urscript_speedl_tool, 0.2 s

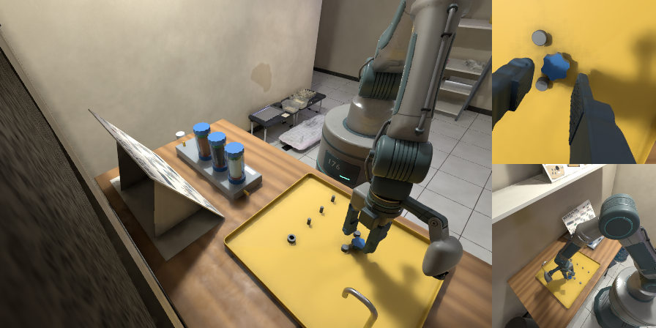R 264 517 313, 3 100 -6, 49 -7 -87, 43. Base. Camera 569, -3 64 77, 100 4 0

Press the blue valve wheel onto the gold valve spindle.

speedl(in_tool([-0.001, -0.005, 0.000, 0.00, 0.00, 0.00]), a=5)
rq_move(132)
set_base([0.000, 0.000, 0.00])
